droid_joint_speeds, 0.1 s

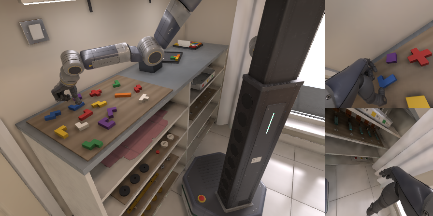R joints -24 18 143 52 25 -59 -136, 220 -330 625, -1 0 -100, 100 1 -1, 96, tips 15 -12 123, 21 106 124, 4 106 125, -13 107 122, -28 104 102. L joints 78 42 34 51 10 -68 -60, 137 762 907, 0 0 -100, -64 -77 0, 31, tips 16 -15 108, 16 -79 108, 6 -44 74, -10 -40 66, -21 -39 60. Torso joints 716. Base. Camera -620 503 1327, 81 -16 -56, -22 -98 -4

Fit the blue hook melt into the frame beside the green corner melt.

[0.00, 0.00, 0.00, 0.00, 0.00, 0.00, 0.00, 0.00, 0.000, 0.000, 0.000, 0.000, 0.000, 0.000, 0.000, 0.000, 0.000, 0.000, 0.000, 0.000, 0.000, 0.000, 0.000, 0.00, -0.01, 0.00, 0.00, 0.01, 0.01, -0.01, 0.68, 0.000, 0.000, 0.000, 0.000, 0.000, 0.000, 0.000, 0.000, 0.000, 0.000, 0.000, 0.000, 0.000, 0.000, 0.000, 0.000, 0.000, 0.000, 0.00]
